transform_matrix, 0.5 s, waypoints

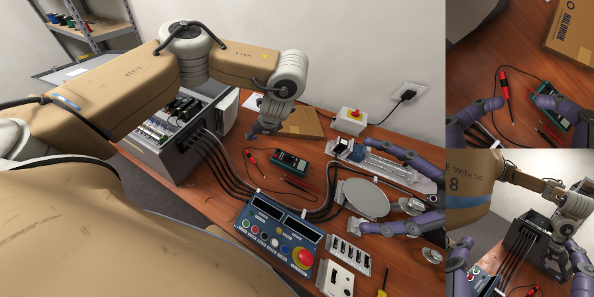R 318 -112 1102, -26 96 -10, 87 28 41, 126, tips 0 -74 146, 0 74 147. L 498 131 911, 39 14 -91, 72 -67 21, 38, tips 0 27 130, 0 -27 131. Camera 87 39 1340, 51 34 -79, 55 -84 0
right matrix: -0.419 0.870 -0.260 0.318 -0.020 0.277 0.961 -0.112 0.908 0.408 -0.099 1.102; gripper: 0.126; thumb: 0.000 -0.074 0.146; index: 0.000 0.074 0.147
left matrix: 0.577 0.717 0.391 0.498 0.733 -0.665 0.139 0.131 0.360 0.207 -0.910 0.911; gripper: 0.038; thumb: 0.000 0.027 0.130; index: 0.000 -0.027 0.131

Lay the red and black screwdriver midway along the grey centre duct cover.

right matrix: -0.421 0.869 -0.259 0.318 -0.019 0.277 0.961 -0.112 0.907 0.409 -0.100 1.103
left matrix: 0.460 0.837 0.295 0.487 0.781 -0.540 0.314 0.125 0.422 0.086 -0.903 0.880; index: 0.000 -0.027 0.130
